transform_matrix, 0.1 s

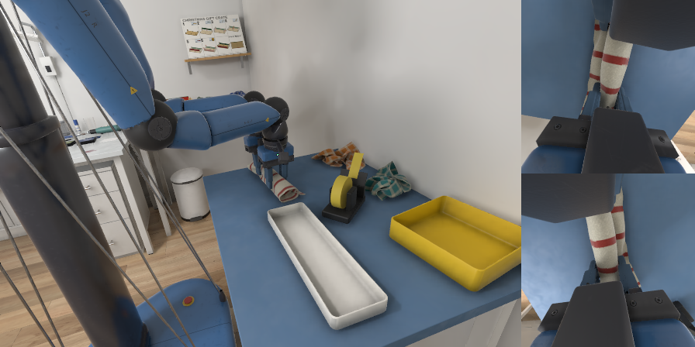R 463 10 28, -1 14 -99, 99 12 0, 36. L 452 116 27, 2 -14 -99, -99 -11 0, 28. Base. Camera 275 -688 397, 18 89 -42, 97 -24 -10
right matrix: -0.120 0.993 -0.015 0.463 0.983 0.121 0.136 0.010 0.137 0.002 -0.991 0.028; gripper: 0.036
left matrix: 0.113 -0.994 0.016 0.452 -0.984 -0.114 -0.139 0.116 0.140 0.000 -0.990 0.027; gripper: 0.028
base: 0.000 0.000 0.000

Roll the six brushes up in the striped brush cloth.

right matrix: -0.120 0.993 -0.015 0.463 0.983 0.121 0.137 0.010 0.138 0.002 -0.990 0.031; gripper: 0.026
left matrix: 0.113 -0.993 0.017 0.452 -0.984 -0.114 -0.139 0.116 0.140 -0.001 -0.990 0.030; gripper: 0.019
